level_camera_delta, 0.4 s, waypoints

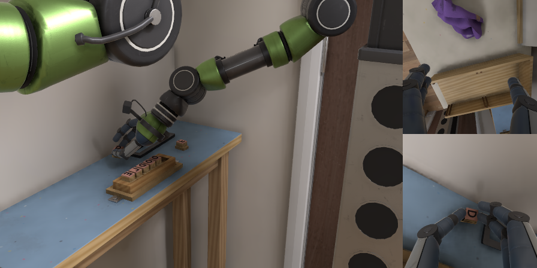R -199 438 1028, -73 58 36, 12 -42 90, 17, tips 0 -15 146, 12 21 145, -12 18 148. L -379 265 294, -4 100 0, -64 -3 77, 126, tips 0 75 145, 12 -74 147, -12 -74 147. Base. Camera 484, 0 37 93, 100 0 0

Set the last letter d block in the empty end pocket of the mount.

R509474499551433508485t500506498i500500500m500491497 L500500500500500500500 B500500500
